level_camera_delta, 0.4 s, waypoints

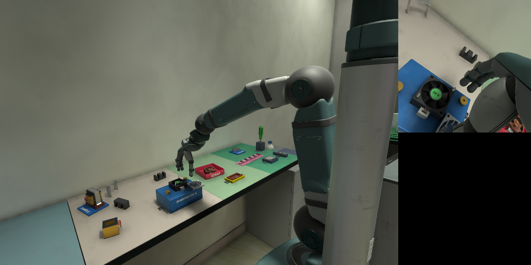R -75 338 778, -6 100 -7, -58 2 81, 67, tips 15 6 124, 23 88 125, 6 88 125. Camera 469, -1 22 97, 100 5 0

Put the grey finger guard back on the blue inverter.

R536520504504506503499t500500500i500499500m500500500
